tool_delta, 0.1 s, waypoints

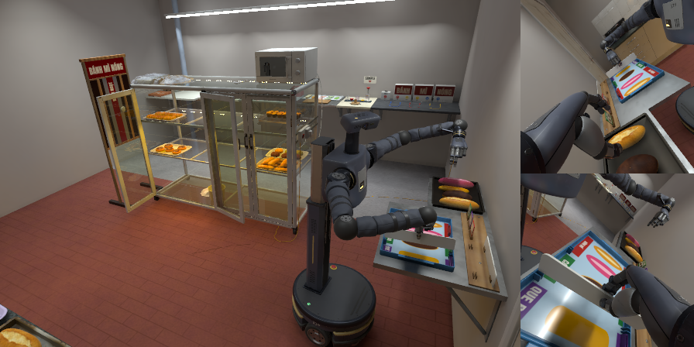R 655 869 1152, 11 99 10, 44 -14 89, 0, tips 15 40 125, 24 54 125, 6 55 125, -10 43 56, -22 42 51. L 1023 727 1614, -11 97 -23, 43 26 87, 68, tips 15 -5 124, 24 -88 126, 6 -88 125, -10 -40 66, -21 -39 60. Base. Camera 959, -2 42 91, 100 5 0

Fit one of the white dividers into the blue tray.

R500499505502499501500t502515494i498493497m499493496r500500500l500500500 L501501500500500499500t500500500i500501500m500501500r500500500l500500501 B500500500
